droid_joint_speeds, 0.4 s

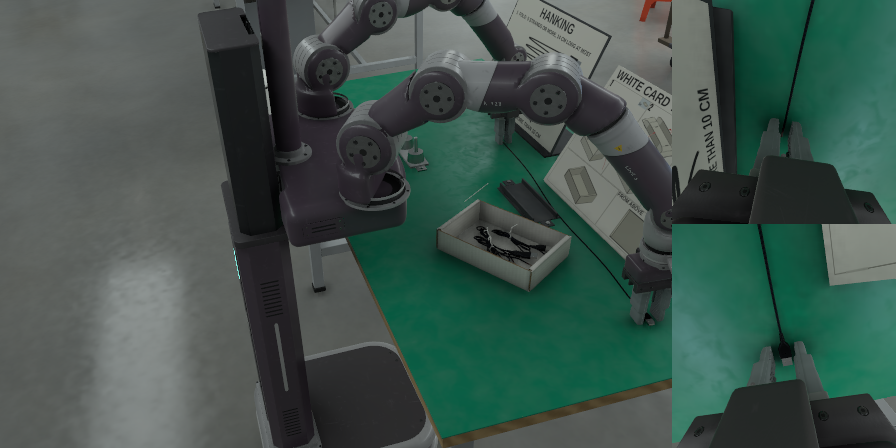R joints 33 49 26 64 1 40 -118, 472 -459 16, 2 0 -100, 99 -11 2, 26. L joints 5 51 19 72 0 37 -98, 540 232 15, 1 0 -100, -100 6 -1, 14. Torso joints 690. Base. Camera -221 -1176 838, 17 81 -56, 97 -25 -7

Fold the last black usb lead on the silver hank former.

[0.00, 0.04, 0.00, -0.02, 0.00, -0.01, 0.00, 0.72, 0.00, 0.03, 0.01, -0.01, 0.00, -0.02, 0.00, 0.85, 0.000, 0.000, 0.000, 0.000]
